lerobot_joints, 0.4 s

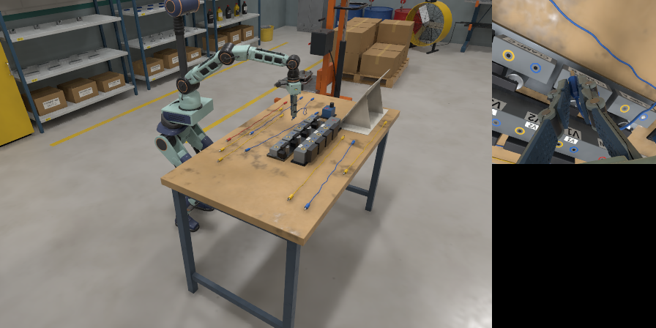R joints 8 50 21 52 -15 77 -23, 687 23 139, 5 2 -100, -53 85 -1, 13. Torso joints 280. Base. Camera 1185 -1739 944, -35 77 -53, 92 40 -2
{"j1.pos": 8.0, "j2.pos": 49.7, "j3.pos": 21.3, "j4.pos": 52.0, "j5.pos": -15.4, "j6.pos": 77.5, "j7.pos": -23.0, "grip.pos": 9, "t1.pos": 279.9, "forward.pos": 0.0, "left.pos": 0.0, "turn_left.pos": 0.0}

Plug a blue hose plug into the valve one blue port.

{"j1.pos": 7.3, "j2.pos": 49.7, "j3.pos": 20.4, "j4.pos": 51.4, "j5.pos": -12.5, "j6.pos": 64.0, "j7.pos": -12.0, "grip.pos": 0, "t1.pos": 279.9, "forward.pos": 0.0, "left.pos": 0.0, "turn_left.pos": 0.0}
